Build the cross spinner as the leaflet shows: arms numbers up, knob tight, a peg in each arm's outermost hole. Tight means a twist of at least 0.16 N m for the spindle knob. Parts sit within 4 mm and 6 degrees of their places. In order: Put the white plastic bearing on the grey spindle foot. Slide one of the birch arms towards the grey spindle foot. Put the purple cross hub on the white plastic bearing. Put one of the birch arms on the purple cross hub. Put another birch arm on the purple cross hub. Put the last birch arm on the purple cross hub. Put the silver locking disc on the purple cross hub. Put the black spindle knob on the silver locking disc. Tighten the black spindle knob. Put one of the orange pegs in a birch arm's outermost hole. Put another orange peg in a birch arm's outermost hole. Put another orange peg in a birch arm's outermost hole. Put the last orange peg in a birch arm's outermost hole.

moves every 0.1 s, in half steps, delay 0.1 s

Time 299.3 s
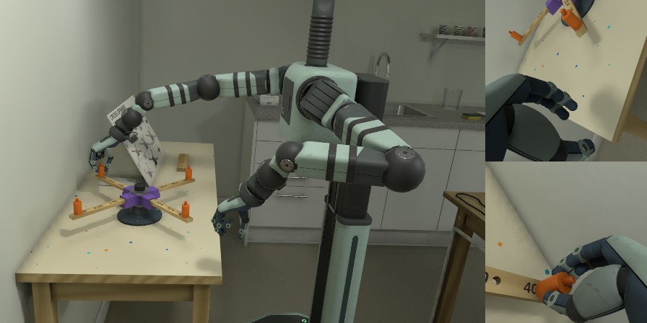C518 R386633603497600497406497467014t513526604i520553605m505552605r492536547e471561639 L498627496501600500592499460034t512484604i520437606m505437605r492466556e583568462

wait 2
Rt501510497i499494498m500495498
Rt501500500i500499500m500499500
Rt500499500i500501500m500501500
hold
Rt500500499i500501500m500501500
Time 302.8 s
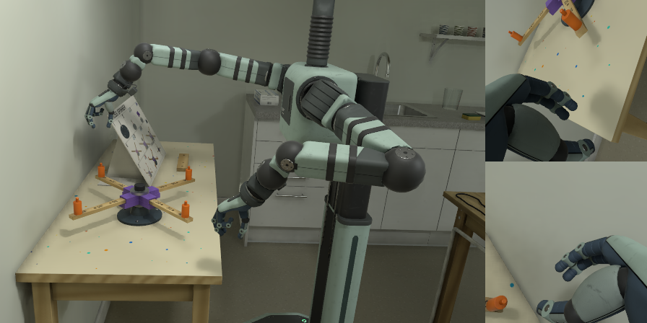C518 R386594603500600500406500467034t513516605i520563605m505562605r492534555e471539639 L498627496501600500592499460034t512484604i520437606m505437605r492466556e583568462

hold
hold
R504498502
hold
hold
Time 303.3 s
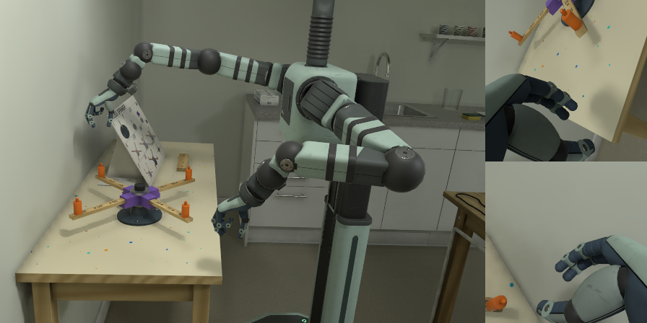C518 R386593604500600500406500467034t513516605i520563605m505562605r492534555e471539639 L498627496500600499592499460034t512484604i520437606m505437605r492466556e583568462

hold
hold
hold
hold
hold
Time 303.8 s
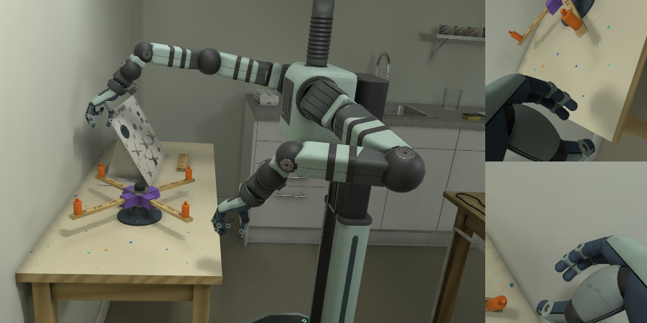C518 R386593603500600500406500467034t513516605i520563605m505562605r492534555e471539639 L498627496501600500592499460034t512484604i520437606m505437605r492466556e583568462

done
